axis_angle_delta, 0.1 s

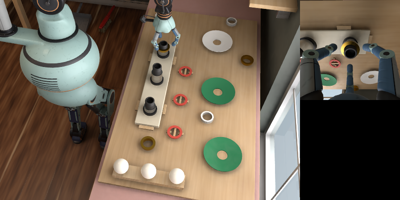R 80 -426 108, 0 0 -100, 88 -47 0, 73, tips 0 -45 146, 38 22 147, -38 22 146. Base. Camera -1001 -625 1187, 57 14 -81, 23 -97 -1

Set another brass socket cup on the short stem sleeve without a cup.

position: -2.0 -0.2 4.0; rotation: 0.97 0.21 -0.13 0.1; gripper: 7.6; thumb: 0.0 -0.2 0.0; index: 0.2 0.1 0.0; middle: -0.2 0.1 0.0
